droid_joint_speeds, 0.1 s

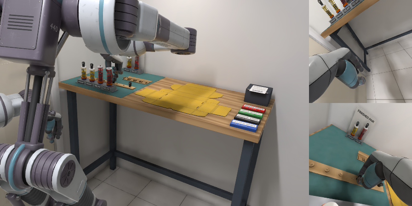R joints 98 25 -94 109 40 -101 113, 677 10 887, 0 0 -100, 86 -50 0, 0, tips 21 47 153, 25 70 155, 9 54 85. L joints -22 25 -17 141 -16 -58 36, 274 169 688, 0 0 -100, -100 0 0, 20, tips 22 -38 153, 30 -78 154, 6 -78 154. Torso joints 473. Base. Camera -753 -479 1333, 92 16 -36, 19 -98 6

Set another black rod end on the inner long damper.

[0.00, 0.00, 0.00, 0.00, 0.00, 0.00, 0.00, 1.00, 0.000, 0.000, 0.000, 0.000, 0.000, 0.000, 0.000, 0.000, 0.000, 0.00, 0.00, 0.00, 0.00, 0.00, 0.00, 0.00, 0.83, 0.000, 0.000, 0.000, 0.000, 0.000, 0.000, 0.000, 0.000, 0.000, 0.000, 0.000, 0.000, 0.00]
